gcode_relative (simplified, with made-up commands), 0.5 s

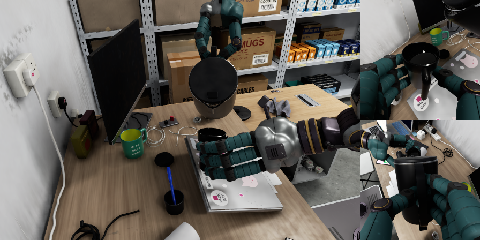R 708 -348 384, 34 63 -69, 89 -46 1, 0, tips 0 -10 229, 37 8 235, 0 11 234, -37 1 230. L 794 -91 206, 76 -48 -43, -62 -73 -29, 57, tips 0 45 231, 37 -40 234, 0 -41 234, -37 -38 234. Camera 987 418 682, -16 -82 -55, -98 22 -4

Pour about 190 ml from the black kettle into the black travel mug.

T1 G91 G1 X25.5 Y-62.9 Z-32.3 A18.0 B-7.4 C-6.8 S0.0
T1 M100 (ring) 0.0 0.9 1.0
T2 G91 G1 X-0.7 Y-2.6 Z-0.5 A-1.9 B1.0 C-0.1 S42.5
